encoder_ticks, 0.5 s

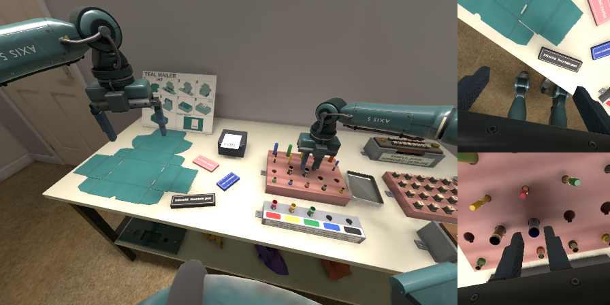R joints 101 61 -114 91 -84 76 -129, 481 -371 96, -1 0 -100, -39 -92 0, 28. L joints 108 30 -92 83 -75 99 -126, 506 139 281, 0 0 -100, 0 -100 0, 110. Torso joints 335. Base. Camera 113 -16 513, 76 -14 -64, -19 -98 0
3199,2740,755,3080,1088,2918,578,28,3277,2387,1005,2987,1190,3176,612,110,335,0,0,2048

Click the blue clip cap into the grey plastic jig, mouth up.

3166,2734,750,3071,1072,2880,583,28,3277,2387,1005,2987,1191,3176,611,110,335,0,0,2048
